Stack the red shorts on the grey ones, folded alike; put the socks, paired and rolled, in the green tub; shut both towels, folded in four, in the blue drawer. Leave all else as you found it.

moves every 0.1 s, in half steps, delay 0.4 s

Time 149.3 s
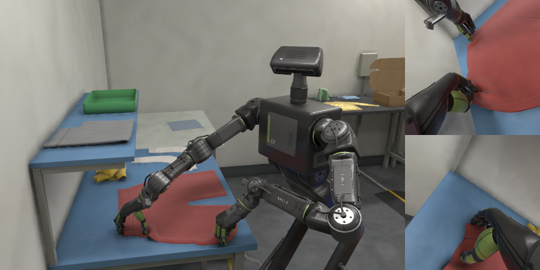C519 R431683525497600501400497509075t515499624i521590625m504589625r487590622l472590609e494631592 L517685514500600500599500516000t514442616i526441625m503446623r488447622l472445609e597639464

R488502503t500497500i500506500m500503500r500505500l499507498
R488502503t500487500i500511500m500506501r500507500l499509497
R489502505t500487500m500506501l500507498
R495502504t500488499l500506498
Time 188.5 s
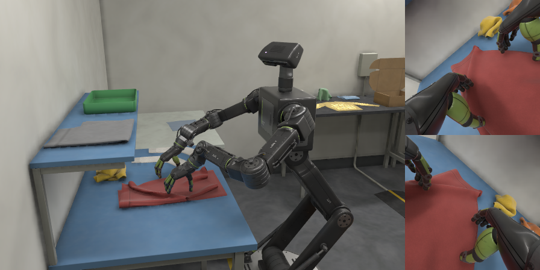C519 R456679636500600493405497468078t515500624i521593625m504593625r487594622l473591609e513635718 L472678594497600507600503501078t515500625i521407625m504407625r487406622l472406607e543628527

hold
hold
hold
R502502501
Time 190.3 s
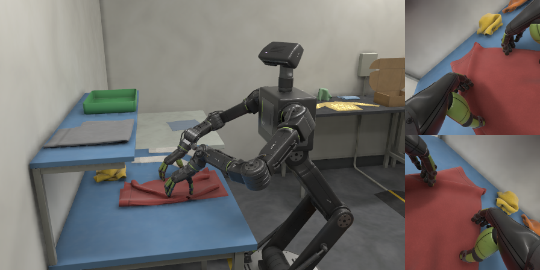C519 R460683637499600492405497468077t516502625i521593625m504594626r487594622l473591609e515637721 L472681594497600507600503501078t515500625i521407625m504407625r487406622l472406607e543630528

R506500502t499497500m499498500
R504500501m499498499
hold
Rt499498500
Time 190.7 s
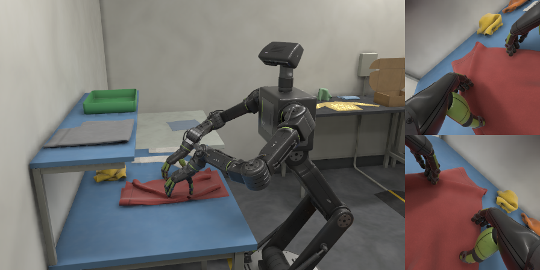C519 R463683639499600492405497468077t516501624i521593625m505594626r487594622l473591608e516637723 L472681594497600507600503501078t515500625i521407625m504407625r487406622l472406607e543630528

hold
L502500501
R502502501 L502504501
R502502501501500498500t498498500m500500501 L502506501
L503504500
hold
Rt499499499m500501500
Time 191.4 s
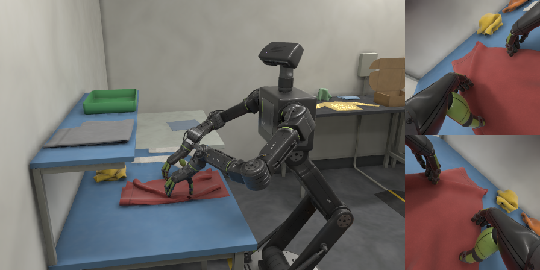C519 R463683639499600492405497468078t515500625i521593625m504592625r487594622l473591608e516637723 L472681594497600507600503501078t515500625i521407625m504407625r487406622l472406607e543630528

hold
Rm501501500
L500498500
R502502501
Rt499500500 L500496500
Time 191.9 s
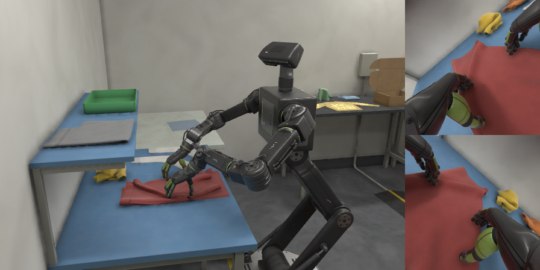C519 R463683639500600493405498468078t515500625i521593625m504592625r487594622l473591608e516637722 L472682594497600507600503501078t515500625i521407625m504407625r487406622l472406607e544631528

hold
Rm500501501 L500498500
hold
hold
L502502501
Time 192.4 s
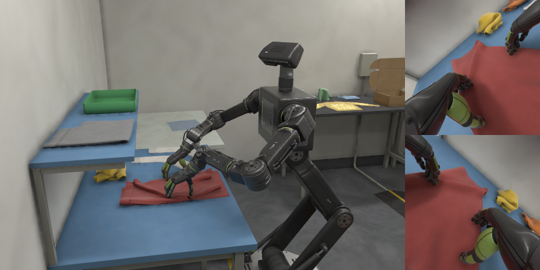C519 R463683639500600493405498468078t515500624i521593625m504593625r487594622l473591608e516637722 L472682594497600507600503501078t515500625i521407625m504407625r487406622l472406607e544630528

L502504501
Rm500502500
hold
Rt499501501
hold
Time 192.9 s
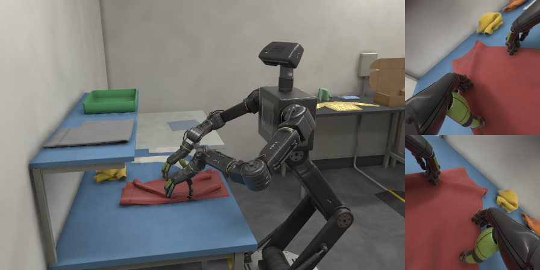C519 R463683639500600493405497468078t515500624i521593625m504593626r487594622l473591608e516637722 L472682594497600507600503501078t515500625i521407625m504407625r487406622l472406607e544631528

hold
L502502501
L502504501
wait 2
Rt500502500i500496501m500499500r500494500l500498501
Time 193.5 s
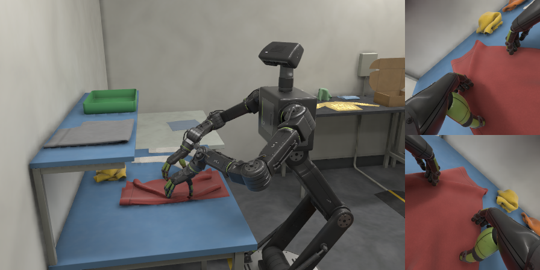C519 R463683639500600493405498468078t515500625i521593625m504593625r487594622l473592608e516637722 L472683594497600507600503501078t515500625i521407625m504407625r487406622l472406607e544631528

Rt500508501i500493501m500497500
Rt500514501i499490501m500496500
Rm500496500r500498500l500499500 L501502498m501499500
Rt500507500i500497500r500498500l500499500 L501504498
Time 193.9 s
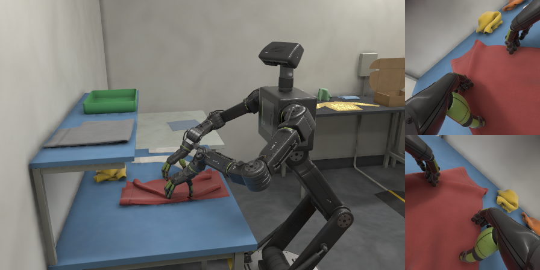C519 R463683639500600493405498468078t515500625i521593625m504593625r487594622l473591608e516637722 L472684594497600507600503501078t515500625i521407625m504407625r487406622l472406607e544631528

R502504501t500502499r500497500l500498500
Rt500499499i500501499r500497500l500498500
Rt500499499m500497500r500497500l500497500 L502500501
Ri500500499m500496500r500496500l500496500
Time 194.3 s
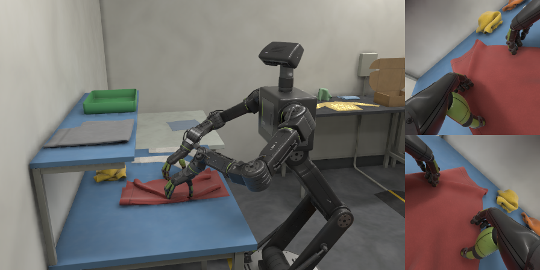C519 R463683639500600493405498468064t515509626i520584626m504591625r487588622l473589609e516637722 L472684594497600507600503501078t515500625i521407625m504407625r487406622l472406607e544631528

Ri500499500r500496500 L502500501m500500501
Rm500496500l500497500 L502502501
Rr500498500 L502506501
Rr500498500 Lm499499500
Rm500497500l500499500 Lt500499500
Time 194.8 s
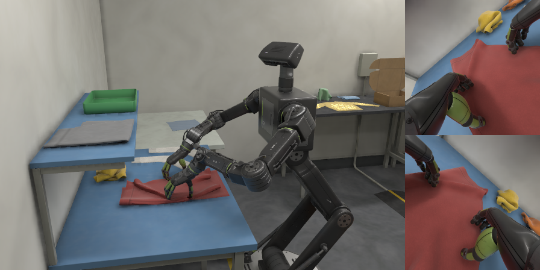C519 R463683639500600493405498468065t515507625i521585625m504590625r487584622l473585609e516637722 L472684594497600507600503501078t515500625i521407625m505407625r487406622l472406607e544631528

Ri500499500
hold
Li500501500r500503500l500502501
Rt500499500i500502500m500499500r500503500l500503500 Lt501484501i500509501m500504500r500506500l500505502
Rt500497500i500505500m500501500r500508500l500508500 Lt502467498i499518500m501509499
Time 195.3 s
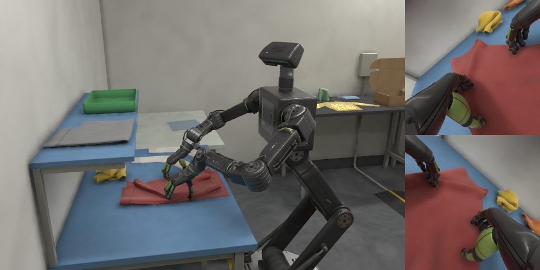C519 R463683639500600493405498468063t515507624i521583625m504587625r487579622l473581609e516637722 L472684594497600507600503501079t515500624i521407625m504407625r487406622l472406607e544632529

Rt500496500i500507500m500503500r500511500l500508500 Lt503456494i499523499m501512499r500504500
Rt500496500i500507500m500503500r500509500 Lt502466493m500512499r500506500l500505500
Rt500496500i500505500m500503500l500504499 Li500514497m500516499r500516500l500515500
Ri500503500 Lt499500500i500508499m500514500r500518500l500517500
Rt499497500m500502501 Lt499507503i500504500r500515500l500514499
Ri501502500 Lt499509503r500509500l500508500
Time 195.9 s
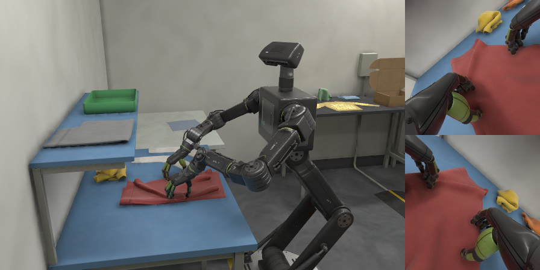C519 R463683639500600493405498468067t515506624i521587625m504589625r487586622l472589609e516637722 L472684594497600507600503501042t516476624i521423625m504414625r488412622l472411609e544632529

Rt499501500i500498500m500498501r500498500l500498501 Lt499507502m500504500r500506500l500505500
Rt500517500i500492501m500495500r500495500l500495501 Lt499510502i501495501m500498500r500498500l500498501
Rt501534496i499482500m500490499 Lt499519503i501485502m500489501r500487500l500488501
Rt503547489i499476498m500486498r500496500 Lt499525502i501479501m500483501r500484500l499480500
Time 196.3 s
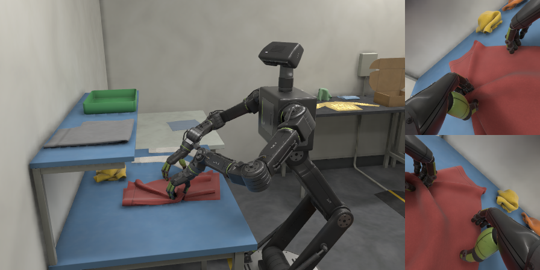C519 R463683639500600493405498468073t516503625i521591625m504591625r487591622l472592608e516637722 L471685594496600507600504501016t517463621i520435624m504428625r488429622l472428609e544632529

Rt503536490i500479497m500486498r500493500l500494500 Lt499523501i500481500m500484501r500486500l501484499
Rt501518494i500484496m500485498r500485500l500486500 Lt499520500i500488499m500488500r500489499
Rt499498502i500493499m500488500r500483500l500483500 Lt500515499i500496499m499492499l501496499
Rt498489505i500499500m500492501r500486500l500487500 Lm499494499
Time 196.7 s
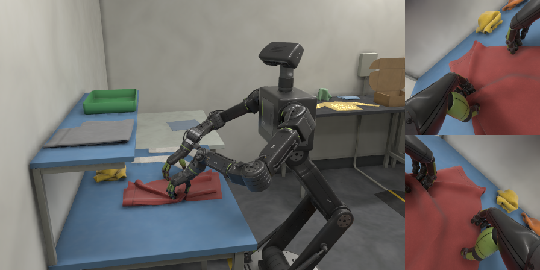C519 R463683639500600493405498468057t515514625i521584626m504588625r487587622l472588609e516637722 L471685594496600507600504501030t516473623i521430625m504427625r487429622l472428610e544632529

Rt498488505i500500501r500491500l500492500 Li500501500
Rt499489504i500503501m500500501r500497500l500498500 Lt500496500i500503500m500504500r500502500l500502500
Rt499484504i500510502m500507501r500508500l500505501 Lt500494501
Rt499476503i500517501m500515501r500513500l500516501 Lt500494501m500505501
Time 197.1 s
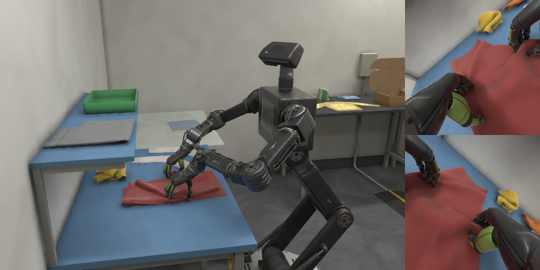C519 R463683639500600493405498468007t517546617i521565623m504571623r487574622l472575609e516637722 L471684594497600507600503501071t515496625i521411625m504411625r487413621l473411609e544632529

Rt499475502i500518501m500516501r500517500l500518500 Lt500490501i500505501m500502501r500505500l500504500
Rt499477501i501516500m500515501r500513500 Lt501472498i499514500m500506500
Rt499483499i501511499m500510500l501506499 Lt503456492i499522498m501510499
Rt500487499i501507499m500508500 Lt503457489i499522496m501513498r500504500l500504500
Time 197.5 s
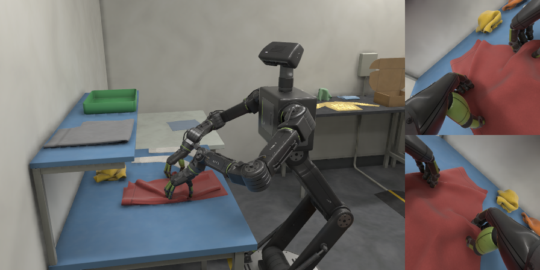C519 R463683639500600493405498468020t516533622i521567625m504569624r487567622l472569610e516637722 L472685594497600507600503501071t515498624i521413625m504411625r487413621l473412609e544632529

Rt500490499i500503500 Lt502474491i500518496m500515498r500512500l500511500
Rt500498500i500498501m500502500r500497500l500496500 Lt500495499i500510498m500513499r500515500l500515500
Rt500514500i499491500m500496500r500496500l500495500 Lt499507503i500506500m500508500r500513500l500513500
Rt501531497i499483499m500491499 Lt499509504i500504500r500509500l500509500
